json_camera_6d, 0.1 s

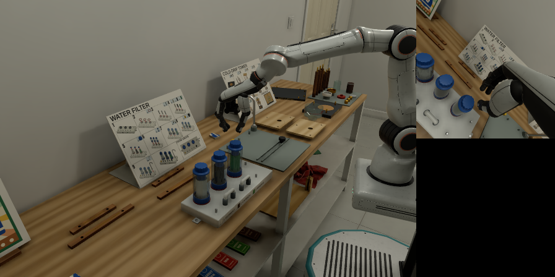R 92 -44 1254, -1 90 44, -92 -18 34, 27, tips 21 43 176, 34 91 178, 9 91 178, -14 57 94, -30 55 85. Base. Camera 1517, 0 -90 -44
{"arm": {"position": [0.092, -0.044, 1.254], "rotation": [-0.388, 0.403, -0.829, -0.922, -0.178, 0.344], "gripper": 0.027, "thumb": [0.021, 0.043, 0.176], "index": [0.034, 0.091, 0.178], "middle": [0.009, 0.091, 0.178], "ring": [-0.014, 0.057, 0.094], "little": [-0.030, 0.055, 0.085]}, "base": [0.000, 0.000, 0.000]}

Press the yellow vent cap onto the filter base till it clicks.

{"arm": {"position": [0.099, -0.061, 1.315], "rotation": [-0.331, 0.416, -0.847, -0.944, -0.159, 0.290], "gripper": 0.027, "thumb": [0.022, 0.042, 0.177], "index": [0.034, 0.091, 0.178], "middle": [0.009, 0.091, 0.178], "ring": [-0.014, 0.057, 0.094], "little": [-0.030, 0.056, 0.084]}, "base": [0.000, 0.000, 0.000]}
